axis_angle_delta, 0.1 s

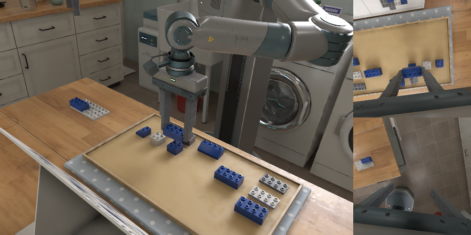R 655 -150 1113, 0 0 -100, 0 -100 0, 128. L 544 534 948, 0 0 -100, 42 -91 0, 63. Base. Camera 847 1099 1390, -40 -75 -53, -89 45 4

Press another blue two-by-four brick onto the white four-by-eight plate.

right position: 0.0 0.0 0.0
left position: 2.6 -6.5 -0.1; rotation: -0.96 0.21 -0.19 0.2; gripper: 5.0
base: 0.0 0.0 0.0
